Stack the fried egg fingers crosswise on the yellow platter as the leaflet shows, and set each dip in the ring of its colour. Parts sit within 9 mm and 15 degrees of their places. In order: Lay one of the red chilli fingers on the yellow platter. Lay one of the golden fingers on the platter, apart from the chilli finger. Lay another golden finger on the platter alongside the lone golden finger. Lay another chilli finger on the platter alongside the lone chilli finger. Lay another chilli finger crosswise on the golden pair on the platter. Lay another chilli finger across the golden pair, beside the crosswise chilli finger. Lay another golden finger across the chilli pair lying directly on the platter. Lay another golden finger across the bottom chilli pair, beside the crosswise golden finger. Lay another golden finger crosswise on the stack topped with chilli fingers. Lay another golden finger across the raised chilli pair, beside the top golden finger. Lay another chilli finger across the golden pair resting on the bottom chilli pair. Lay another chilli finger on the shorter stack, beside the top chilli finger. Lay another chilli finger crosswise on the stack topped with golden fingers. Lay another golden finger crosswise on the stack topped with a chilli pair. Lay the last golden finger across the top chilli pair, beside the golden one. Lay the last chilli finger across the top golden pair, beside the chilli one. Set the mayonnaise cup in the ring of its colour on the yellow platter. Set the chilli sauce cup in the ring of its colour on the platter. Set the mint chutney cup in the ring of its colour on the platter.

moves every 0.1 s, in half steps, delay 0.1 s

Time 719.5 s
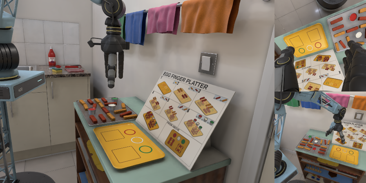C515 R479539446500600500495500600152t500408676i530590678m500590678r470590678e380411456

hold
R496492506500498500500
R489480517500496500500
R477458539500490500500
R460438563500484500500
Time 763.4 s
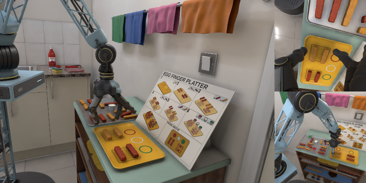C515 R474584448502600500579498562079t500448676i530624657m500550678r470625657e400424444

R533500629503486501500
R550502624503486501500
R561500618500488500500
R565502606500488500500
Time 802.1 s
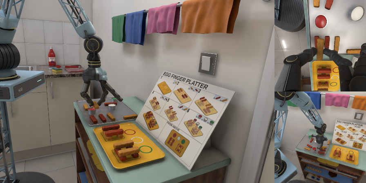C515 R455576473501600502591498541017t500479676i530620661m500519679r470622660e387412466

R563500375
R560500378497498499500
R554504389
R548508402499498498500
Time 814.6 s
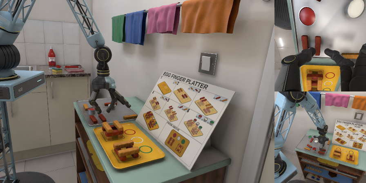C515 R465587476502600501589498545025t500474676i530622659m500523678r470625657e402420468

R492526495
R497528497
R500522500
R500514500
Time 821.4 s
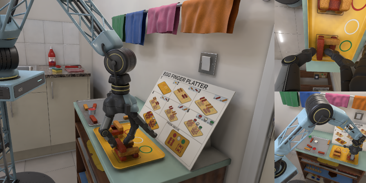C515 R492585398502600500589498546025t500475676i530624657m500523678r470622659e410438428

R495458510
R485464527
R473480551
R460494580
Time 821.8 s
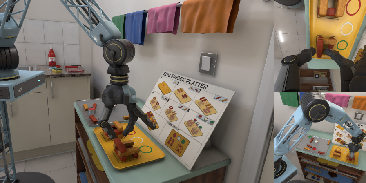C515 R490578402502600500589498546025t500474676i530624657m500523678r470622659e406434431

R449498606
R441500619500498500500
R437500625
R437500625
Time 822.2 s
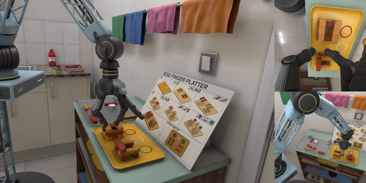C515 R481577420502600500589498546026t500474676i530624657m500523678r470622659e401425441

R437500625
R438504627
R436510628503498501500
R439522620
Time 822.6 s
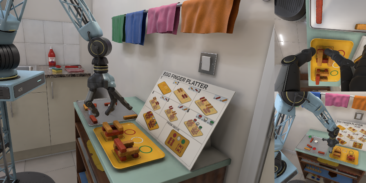C515 R468578445503600500589498546026t500474676i530624657m500523678r470622659e394418455

R445538607
R459544582
R472536556
R484520530
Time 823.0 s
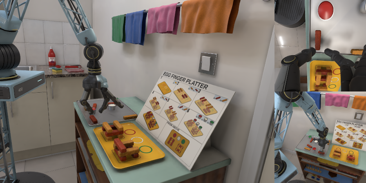C515 R456585468502600500588498547026t500474676i530624657m500523678r470622659e394416464

R494508513
hold
hold
hold
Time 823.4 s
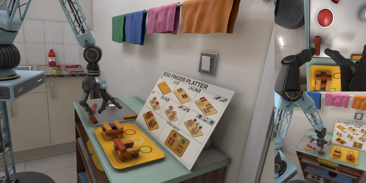C515 R455587471502600501588498547026t500474676i530624657m500523678r470622659e396417466

R494508496
R492518495
R492526495
R497526499
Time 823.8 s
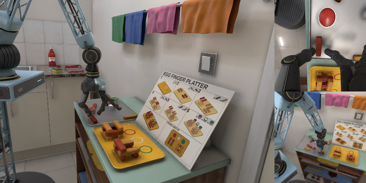C515 R454589470502600501588498547026t500474676i530624657m500523678r470622659e397417466

R500520500
R502512499
R503504501
R505502502
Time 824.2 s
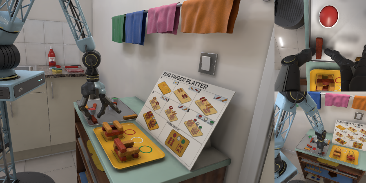C515 R454593470502600501588498547026t500474676i530624657m500523678r470622659e401419465

R508500505
R511500506
R511498506
R508500503
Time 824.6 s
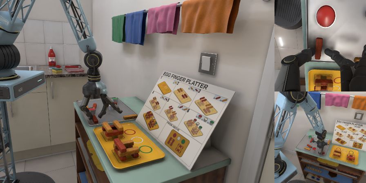C515 R455593471502600501588498547026t500474676i530624657m500523678r470622659e402420466

R499500498
R492500495
hold
hold
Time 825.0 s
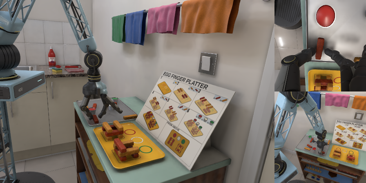C515 R455593471502600501588498547026t500474676i530624657m500523678r470622659e402420466

R498500501
hold
hold
R500502500500504500500
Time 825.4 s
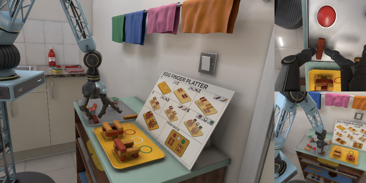C515 R455593471502600501588498547026t500474676i530624657m500523678r470622659e402420466

R500506500500510500500
R500510500500514500500
R500510500500514500500t500501500m500499500r500503497
R500508500500510500500t500504500m500495500
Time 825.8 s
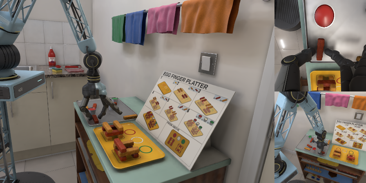C515 R455594471502600501591498541026t500474676i530624657m500523678r470622659e403420467

R500504500
R500502500t500504500m500495500r500503497
Rt500504500m500495500
Rt500505500m500495500
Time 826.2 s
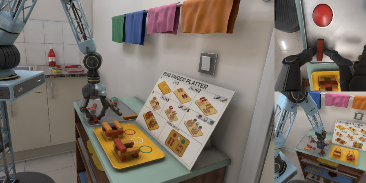C515 R455595471502600501592498538019t500477676i530624657m500519678r470621660e404421467

Rm500494500
Rt500505500m500497499
Rt500502499i500499501m500495498
Ri500498502r500503498
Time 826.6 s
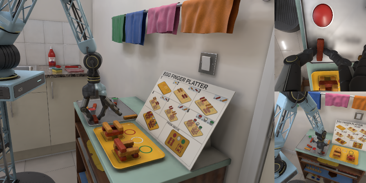C515 R455595471502600501592498538017t500479677i530624657m500519679r470621661e403421467

R500500500t500502499i500497502r500502498
R500492500
R500482500r500499500
R501470497i500499501r500498501
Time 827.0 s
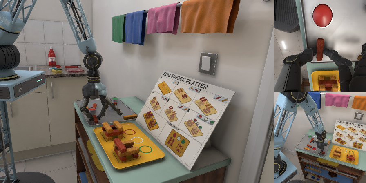C515 R455594471502600501592498538017t500478676i530621660m500518679r470622659e403420467

R505450492
R512430480
R529428459501498502500
R548442434501498502500
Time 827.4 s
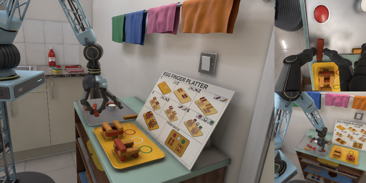C515 R456583468503600500592497538017t500478676i530620661m500518679r470620660e395416467

R566466410501498502500
R575484394500498500500e526524441
R578496386500496500500
R580502385
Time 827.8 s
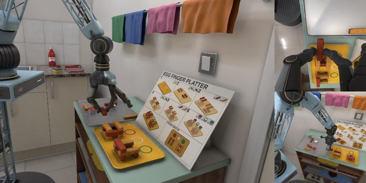C515 R468576453502600501592498540017t500478676i530620661m500518679r470620660e394417458

R581500387
R581500387497498499500
R580500385497496499500
R579502388499496498500
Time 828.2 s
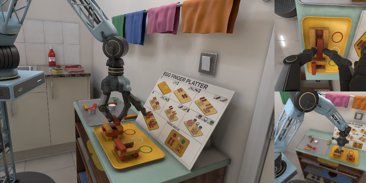C515 R486576427501600501591499542017t500478676i530620661m500518679r470620660e403425446

R572502399
R562506412499498498500
R545512438
R528518461
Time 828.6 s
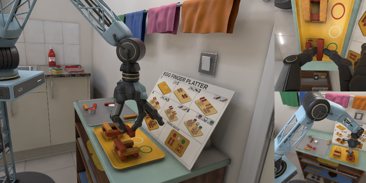C515 R499577409501600502590498544017t500478676i530620661m500518679r470620660e412436434

R513512484
R505504496
hold
hold
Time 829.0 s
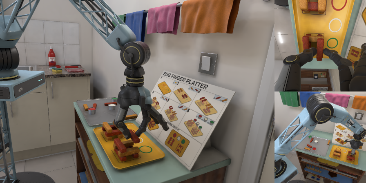C515 R503580404501600501590498544017t500478676i530620661m500518679r470620660e415440431

hold
R500510500500496500500
R500520500
R500528500
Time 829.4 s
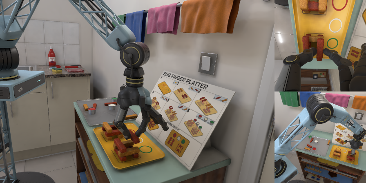C515 R503580404502600501589498545017t500478676i530620661m500518679r470620660e415440431

R501528502
R501520502t500501499i500501499m500498499r500501500
R500510500t500499499i500503497m500502499r500503498
Rt500497499i500504496m500504499r500504497
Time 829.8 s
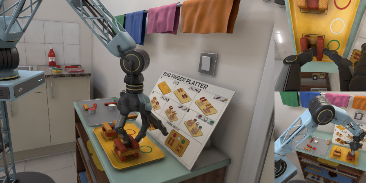C515 R503586404501600501589498545018t500478676i530620660m500519679r470621660e417442430

Rt500497500i500504497m500504500
Rm500503500
Rt500499500
R500498500
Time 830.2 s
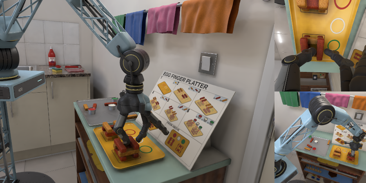C515 R503586404502600501589498545024t500475676i530625656m500522678r470624657e417442430

R500488500
R500474500500498500500t500499500m500501500
R498456507500496500500
R494446517500494500500
